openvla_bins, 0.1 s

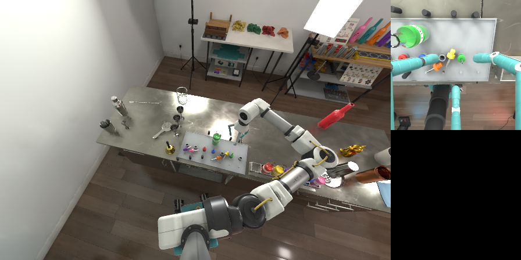R 271 56 1015, 1 50 87, 71 61 -36, 66, tips 0 -39 199, 34 20 199, -34 20 200. Base. Camera 1150, -1 -50 -87

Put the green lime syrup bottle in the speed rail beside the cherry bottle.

112 118 133 128 128 128 97 128 128 128 128 128 128 128 128 128 128 128 128
